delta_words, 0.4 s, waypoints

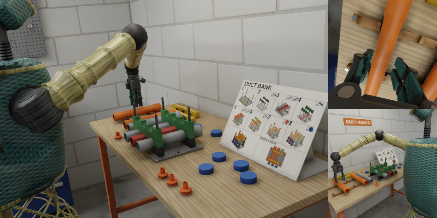R -211 429 1836, 0 100 0, 43 0 -90, 53. Base. Camera 526, -3 25 97, 99 10 0

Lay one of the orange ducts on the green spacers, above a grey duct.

R right 1 down 51 away 1 tipaway 0 B500500500
